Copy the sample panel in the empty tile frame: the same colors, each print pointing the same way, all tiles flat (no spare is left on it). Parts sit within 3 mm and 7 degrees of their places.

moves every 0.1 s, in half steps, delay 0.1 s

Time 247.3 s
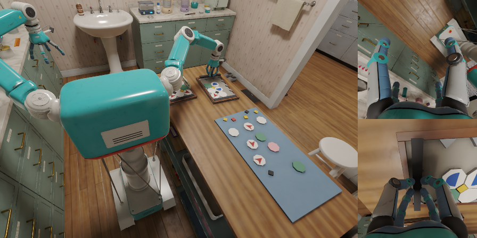C548 R569678536500600500455500411020t500484623i518500624m500518624r482500624e510599501 L324623471500600500591500541126t500573623i573500623m500427623r427500623e310581400

R496502505
hold
hold
hold
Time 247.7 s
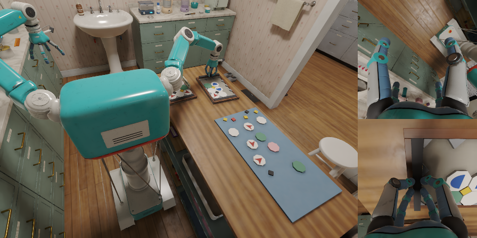C548 R569679538500600500458500409020t500484623i518500624m500518624r482500624e510600502 L324623471500600500591500541126t500573623i573500623m500427623r427500623e310581400

hold
hold
R501496498
hold
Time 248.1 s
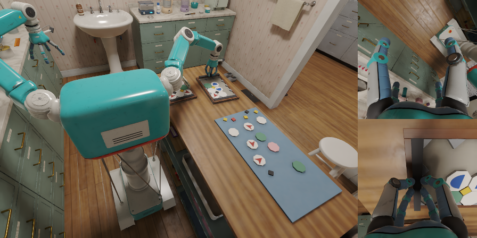C548 R569679538500600500458500409020t500484623i518500624m500518624r482500624e510600502 L324623471500600500591500541126t500573623i573500623m500427623r427500623e310581400

hold
hold
hold
R501496498
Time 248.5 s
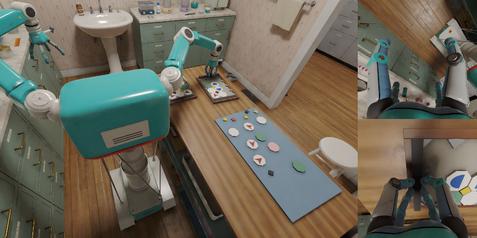C548 R569679538500600500458500409020t500484623i518500624m500518624r482500624e510600502 L324623471500600500591500541126t500573623i573500623m500427623r427500623e310581400

hold
hold
hold
R501500498
R501506498
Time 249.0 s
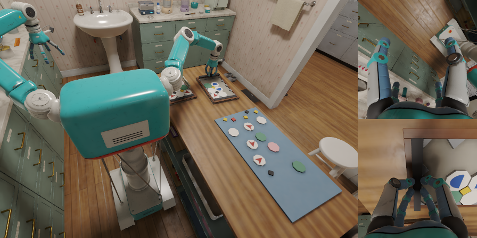C548 R569678538500600500458500409020t500484623i518500624m500518624r482500624e510600502 L324623471500600500591500541126t500573623i573500623m500427623r427500623e310581400

R502508499
R502506499e495512503
R501506498e492518506
R499506498e494518507
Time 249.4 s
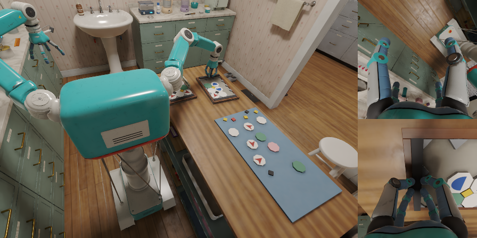C548 R569681538500600500458500409020t500484623i518500624m500518624r482500624e510602502 L324623471500600500591500541126t500573623i573500623m500427623r427500623e310581400

R501506498
R501504498
hold
hold
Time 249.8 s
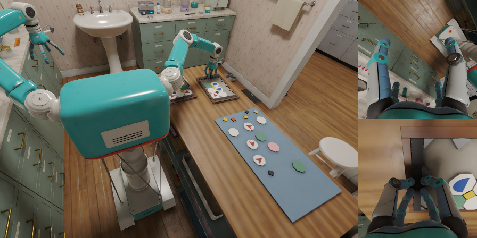C548 R569682537500600500458500409020t500484623i518500624m500518624r482500624e509604503 L324623471500600500591500541126t500573623i573500623m500427623r427500623e310581400

hold
R500498500t500513493i480500489m500481489r519500489
Rt500506497i489500494m500489494r511500494
Rt500498499i500500498m500500498r501500498
Rt500494500i504500499m500504499r496500499
Rt500493501i505500500m500505500r496500500
Rt500495501r496500501
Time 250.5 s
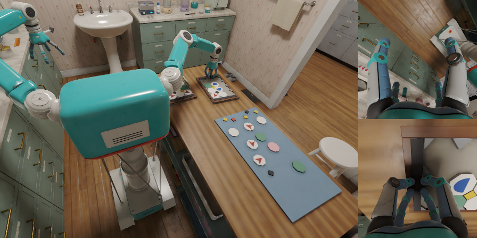C548 R569682538500600500458500409022t500482622i518500623m500518623r481500623e509605503 L324623471500600500591500541126t500573623i573500623m500427623r427500623e310581400

hold
Ri501500500m500501500r499500500
hold
hold
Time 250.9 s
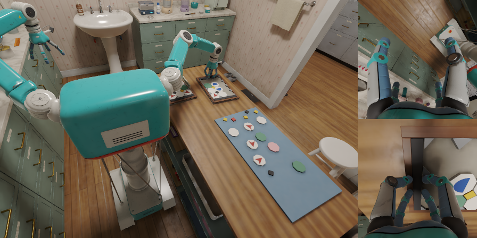C548 R569682538500600500458500409031t500477623i522500623m500522623r477500623e509605503 L324623471500600500591500541126t500573623i573500623m500427623r427500623e310581400

R501486498
R502472494
R504460478500502500500
R507456456500504500500t500496500i504500500m500504500r496500500
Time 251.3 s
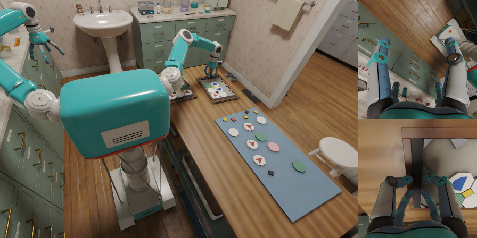C548 R569680537500600500458500409031t500477623i522500623m500522623r477500623e509603503 L324623471500600500591500541126t500573623i573500623m500427623r427500623e310581400

R510464430500506500500t500488500i513500500m500513500r488500500
R513476412500508500500t500483500i517500500m500517500r483500500
R517486401499508502500t500487500r486500500
R517494394499506502500
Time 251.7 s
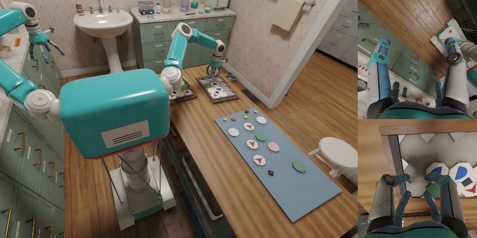C548 R571673523500600500454500411050t500468623i531500623m500531623r469500623e506593500 L324623471500600500591500541126t500573623i573500623m500427623r427500623e310581400

R517498392500506500500
R517496394500508500500
R517496394500508500500
R517498394500506500500
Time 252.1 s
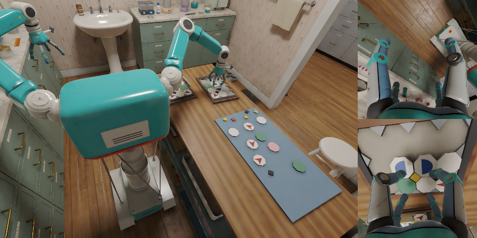C548 R574672500500600500449500414065t500461623i540500623m500539623r461500623e509586496 L324623471500600500591500541126t500573623i573500623m500427623r427500623e310581400

R517498392500506500500
R517498394498508499500
R515498394498508499500
R515498394500508500500
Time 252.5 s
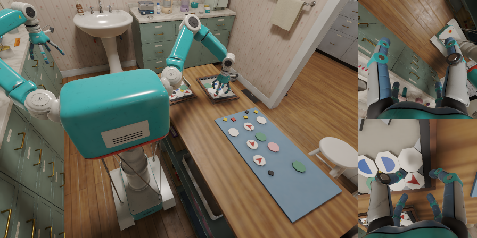C548 R577672477500600500445500417065t500461623i540500623m500540623r460500623e517581492 L324623471500600500591500541126t500573623i573500623m500427623r427500623e310581400

R517498394500508500500
R517498394500506500500
R517498394500506500500
R517496394500508500500
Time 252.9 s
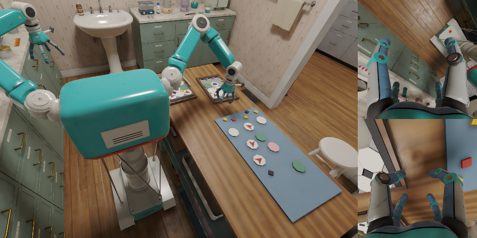C548 R581672453500600500440500420065t500461623i540500623m500540623r460500623e529579486 L324623471500600500591500541126t500573623i573500623m500427623r427500623e310581400

R517496394500508500500
R517498394500506500500
R518498395500506500500
R518500397498508499500
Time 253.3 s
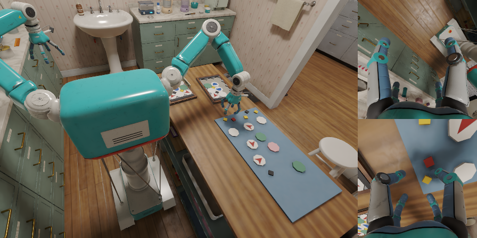C548 R584672430500600501436500423065t500461623i540500623m500540623r460500623e543582477 L324623471500600500591500541126t500573623i573500623m500427623r427500623e310581400

R515512400498508499500
R514522410500508500500
R511524428500506500500
R508520446500504500500
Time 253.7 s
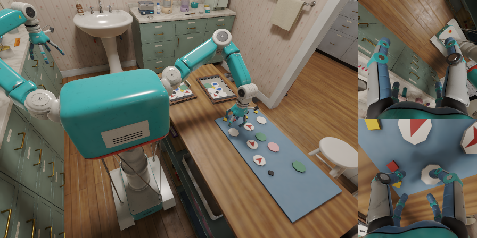C548 R587675408500600500431500427065t500461623i540500623m500540623r460500623e557589466 L324623471500600500591500541126t500573623i573500623m500427623r427500623e310581400

R506514466500504500500
R505508483
R502502492
hold
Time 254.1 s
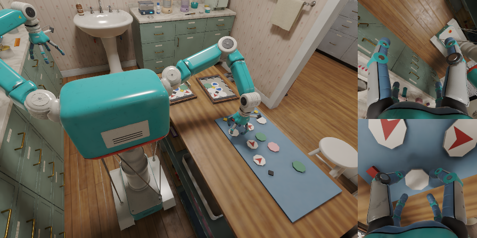C548 R588679400500600500429500429065t500461623i540500623m500540623r460500623e562594460 L324623471500600500591500541126t500573623i573500623m500427623r427500623e310581400

hold
hold
hold
R496508501500502500500
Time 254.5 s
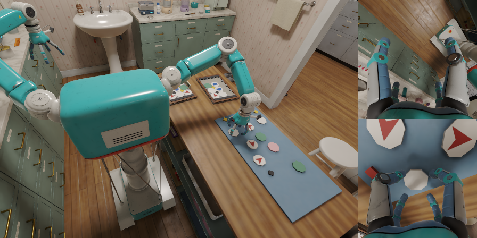C548 R588679399500600500429500429065t500461623i540500623m500540623r460500623e562594459 L324623471500600500591500541126t500573623i573500623m500427623r427500623e310581400

R493518504
R495522503
R500518500
R500514500
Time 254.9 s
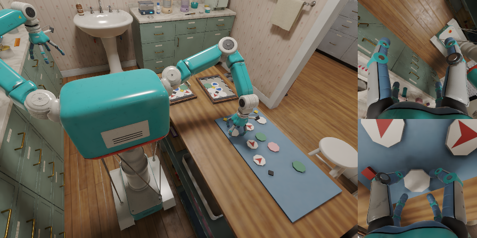C548 R587682400500600500429500430065t500461623i540500623m500540623r460500623e563594459 L324623471500600500591500541126t500573623i573500623m500427623r427500623e310581400

R500508500t500505500i496500500m500496500r504500500
R501502498498500499500t500512500i488500500m500488500r512500500
Rt500513500m500488500
R500498500t500506500i488500500m500488500r512500500
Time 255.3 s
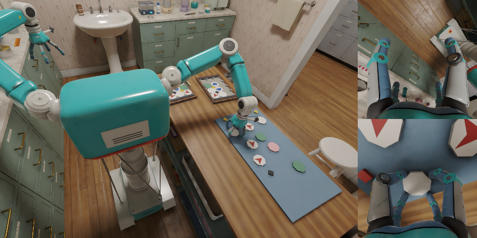C548 R587685400500600500429500430058t500465624i537500623m500537623r463500623e563595458 L324623471500600500591500541126t500573623i573500623m500427623r427500623e310581400

Rt500506497i493500497m500491497r508500497
Ri494500497
Rr507500497
Rt500506499i493500499m500492498r508500498
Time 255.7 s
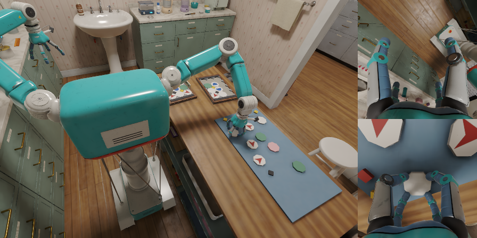C548 R587684400500600499429499430047t500470623i530500622m500531623r469500623e563594459 L324623471500600500591500541126t500573623i573500623m500427623r427500623e310581400

Rt500505499i491500498m500491498r509500498
Rt500506499i490500498m500490497r510500498
Rt500507498i489500497m500488497r512500497
R500500500t500508498i487500496m500487496r513500496
